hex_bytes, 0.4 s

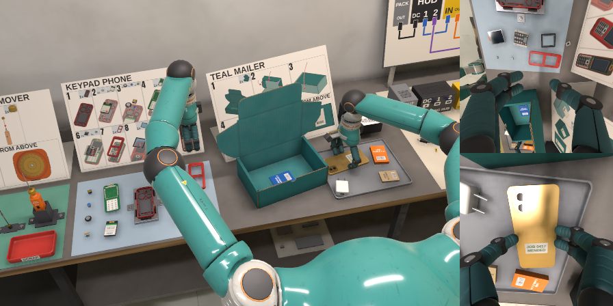R 303 1076 1065, -1 100 0, -35 0 94, 55, tips 0 -37 138, 12 36 139, -12 36 139. L -172 908 1004, 0 100 -1, -18 1 98, 42, tips 0 30 145, 12 -29 146, -12 -29 146. Base. Camera 1096, -4 69 72, 100 6 0

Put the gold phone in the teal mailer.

80780078C800800800AF880081F7F08007F17FC8007E17F8800800800800800800A9A800800800800800800800800800800800800
